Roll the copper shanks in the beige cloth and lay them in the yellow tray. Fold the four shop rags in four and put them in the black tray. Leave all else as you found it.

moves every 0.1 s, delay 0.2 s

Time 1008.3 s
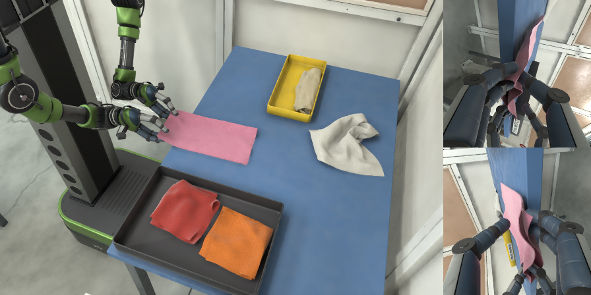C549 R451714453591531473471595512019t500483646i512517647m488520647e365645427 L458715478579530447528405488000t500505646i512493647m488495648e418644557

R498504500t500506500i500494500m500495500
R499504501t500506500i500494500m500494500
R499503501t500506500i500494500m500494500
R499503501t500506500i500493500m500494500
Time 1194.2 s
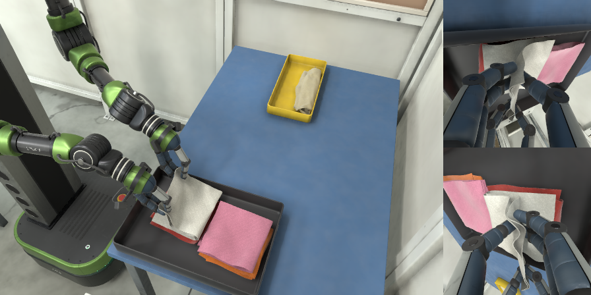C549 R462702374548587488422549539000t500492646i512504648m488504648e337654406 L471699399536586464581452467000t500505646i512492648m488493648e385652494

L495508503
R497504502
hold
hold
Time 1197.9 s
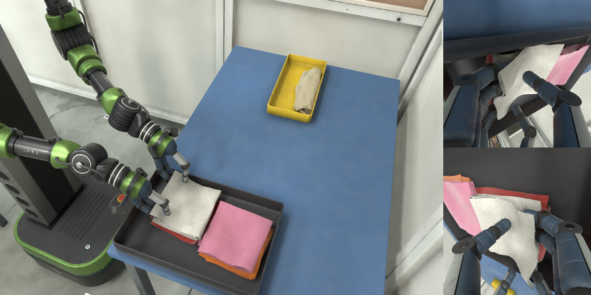C549 R459708375550585487423551537015t500483645i512516646m488515646e334654406 L470705400539584463580449468015t500516645i512484647m488484647e384652495

R501500500507501514500 L501500499507500515500
R501500500508501515500 L501500499507501515500
R501500501508500515500 L501501500507501515500
R501500500508500515500 L501500500507501515500
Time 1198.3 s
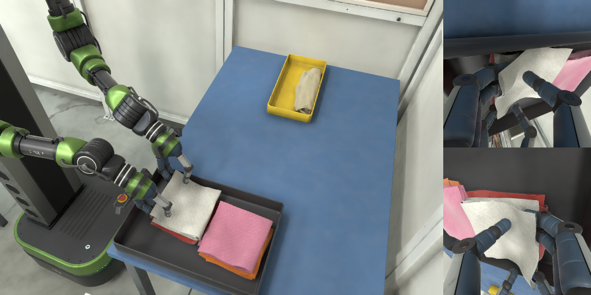C549 R460709375538592493417537542015t500483645i512516646m488515646e340653405 L471705400526591468586463465015t500516645i512484647m488484647e388651491

R501500500508501515500 L501500499507500515500
R501499500508501515500 L501500500507500515500
R501500500508501515500 L501500499507500515500
R501500500507501515500 L501501500507500515500
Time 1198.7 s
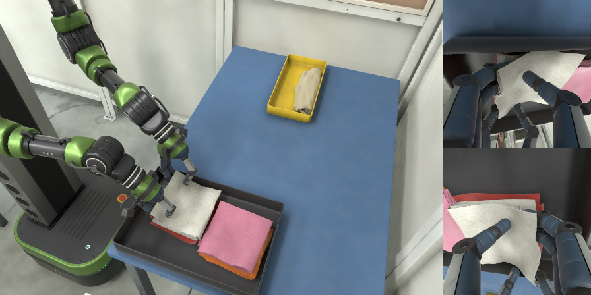C549 R460710375522598501413519545015t500483645i512516646m488515646e348652403 L471706400510596476591481462015t500516645i512484647m488484647e393649486

R501500500507501515500 L501501500507500515500
R501500500507502515500 L502501500507500515500
R501500500507501514500 L502501500506500515500
R501500499507501512500 L501500499505500513500
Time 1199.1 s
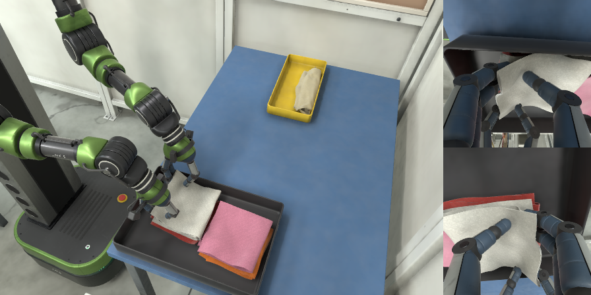C549 R460710375505599509412500547015t500483645i512516646m488515646e358650400 L471707399494598483592499462015t500516645i512484647m488485647e400645480

R500500500505501510500 L501500500504501510500
R500499500 L500499500503500506500
hold
R499498501501500501500 L499499501501500501500
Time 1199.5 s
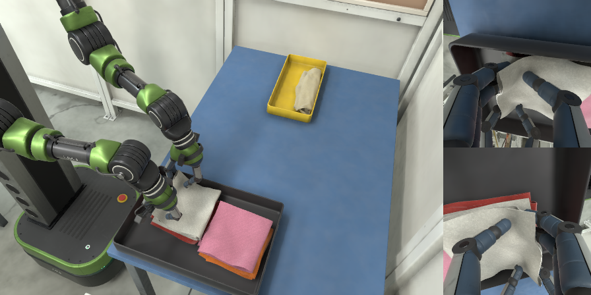C549 R460710375491598517413484547015t500483645i512516646m488515646e366646397 L471707399479597490591516462015t500516645i512484647m488485647e407641474

L499499501
hold
hold
R500502500501500503500t500495500i500505500m500505500 L499500501501500504500t500504500i500496499m500496499
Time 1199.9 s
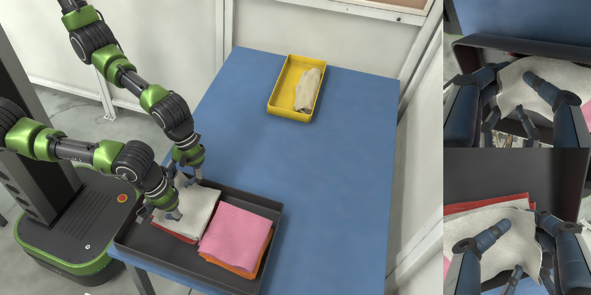C549 R460710375489598519414481548015t500483645i512516646m488515646e368646397 L471707399476597491591519462015t500516645i512484647m488485647e409640473

R500503500503499506500t500487500i500513500m500514500 L498501501502500507500t500512500i500488499m500488499
R499502501503499506500t500481500i500519500m500519500 L498500501502500507500t500519500i500481500m500481500
R498500501 L497500502
R496499502m500509500 L496499502
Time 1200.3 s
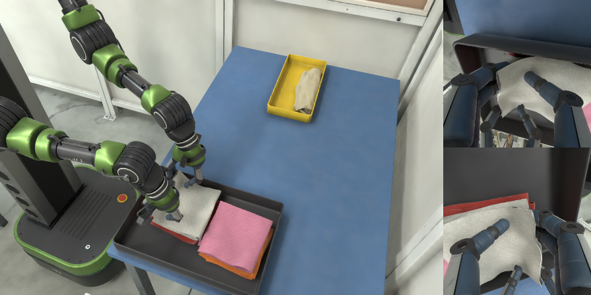C549 R460711375486597520415478547025t500478645i512520646m488520647e370645396 L471707399473596492590522462023t500521645i512481646m488481646e410638472

R496498503t500496500 L495498503
R496498503 L495498503
R496498503 L496498502
R496499502 L496499502
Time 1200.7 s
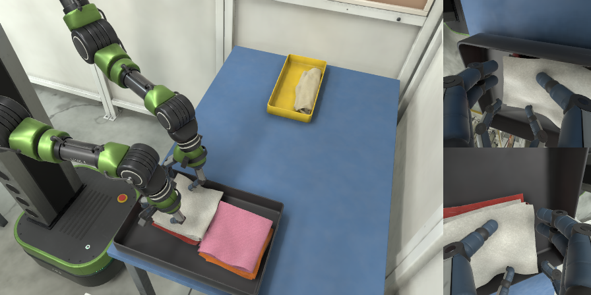C549 R459711375483596522415474546054t500464645i512535646m488534647e371644396 L470708400470595493589526463053t500536645i512466647m488466647e411638471

R496499502 L496499502
R496499502t500501500 L496498502
R496498503 L496498502
R495498503 L495498502
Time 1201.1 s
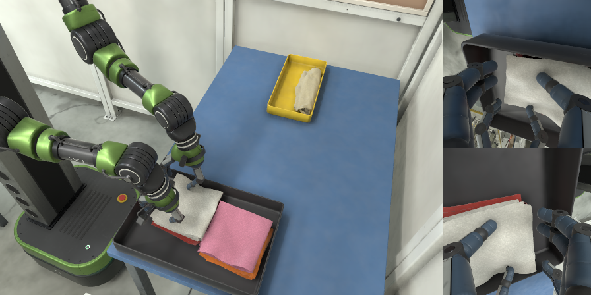C549 R458711376483596522415474546055t500463645i512535646m488535647e370645396 L469707400470595493589526463053t500536645i512465647m488465647e410639472

R496498503 L495498503
R496498502 L496498502
R496498502 L496498502
hold
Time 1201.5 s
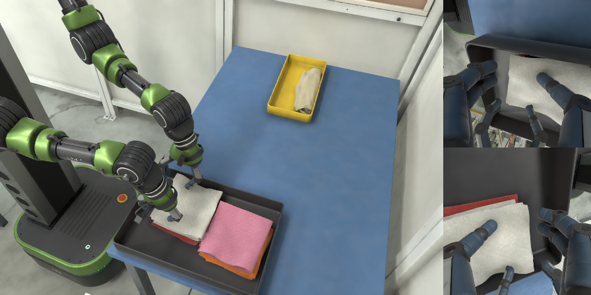C549 R457710377483596522415474546054t500464645i512535646m488535647e369645397 L468707401470595493589526463054t500536645i512465647m488465647e409639473

hold
hold
hold
R499493501t500491500i500508500m500509500 L499493501t500508500i500492500m500491500
